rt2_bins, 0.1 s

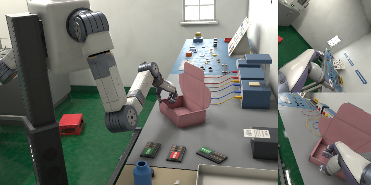R 467 -88 81, 5 26 -96, 98 -19 0, 30, tips 15 24 124, 21 69 125, 4 69 125, -12 70 122, -27 72 109. L 310 499 369, 95 -31 1, -31 -95 8, 96, tips 15 12 123, 21 -106 124, 4 -106 125, -13 -107 122, -28 -104 102. Base. Camera -353 -1232 657, 48 81 -35, 85 -53 -6

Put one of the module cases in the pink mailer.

0 128 128 133 128 128 128 176 128 128 128 128 128 128 128 128 128 128 128 128 128 128 128 128 128 128 128 128 128 0 128 128 128 128 128 128 128 128 128 128 128 128 128 128 128 128 128 128
